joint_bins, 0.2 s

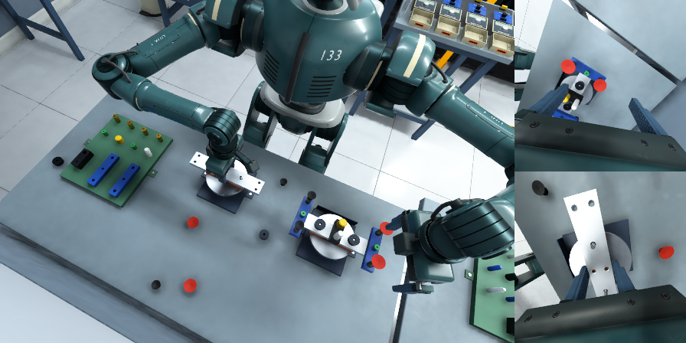R joints 78 33 -84 123 -99 95 -2, 340 -83 86, -1 -1 -100, 100 1 -1, 41. L joints 93 70 -76 108 -83 107 -31, 407 346 216, -1 1 -100, 94 33 -1, 110. Torso joints 401. Base. Camera 629 108 757, -44 -15 -89, -43 90 6

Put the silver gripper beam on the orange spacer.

128 128 128 128 128 128 128 127 128 128 128 128 128 128 128 255 128 128 128 128
